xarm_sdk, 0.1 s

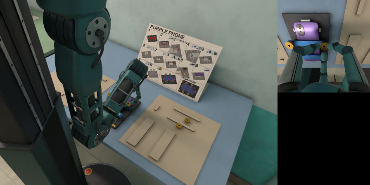R 168 246 72, 0 0 -100, 48 -88 0, 25, tips 0 -21 153, 18 10 153, -18 10 153. Base. Camera 212 -382 719, 0 73 -68, 100 5 6
arm.set_servo_cartesian([167.5, 246.3, 72.0, -179.8, 0.2, 28.6])
arm.set_gripper_position(142)
arm.move_thumb(0.0, -21.2, 152.7)
arm.move_index(17.6, 10.1, 152.9)
arm.move_middle(-17.8, 10.3, 152.6)
base.move(0.0, 0.0, 0.0)

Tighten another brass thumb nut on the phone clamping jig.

arm.set_servo_cartesian([159.9, 244.6, 73.3, -179.9, 0.2, 28.6])
arm.set_gripper_position(91)
arm.move_thumb(0.0, -15.7, 152.7)
arm.move_index(12.6, 7.2, 152.8)
arm.move_middle(-13.4, 7.8, 152.5)
